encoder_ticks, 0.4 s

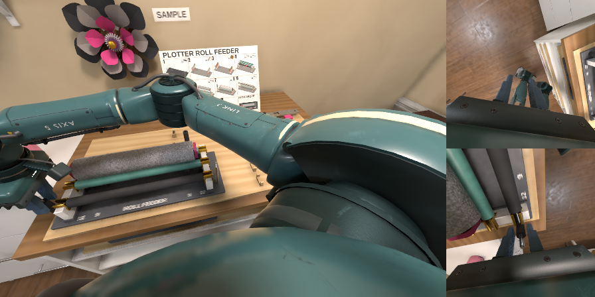R joints 89 -2 -88 68 -94 79 11, 507 114 937, 11 19 -98, -85 52 0, 26. L joints 106 79 -82 124 -74 107 68, 331 331 1051, 0 0 -100, 34 -94 0, 32. Torso joints 365. Base. Head -45 45. Camera 87 -57 1295, 50 -50 -71, -71 -71 0
3057,2027,1048,2816,976,2947,2172,26,3256,2945,1110,3461,1208,3269,2823,32,365,0,0,2048,1536,2561

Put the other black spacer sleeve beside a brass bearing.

3117,2047,1088,2827,1021,3010,2165,26,3256,2944,1110,3461,1208,3269,2824,32,365,0,0,2048,1538,2561
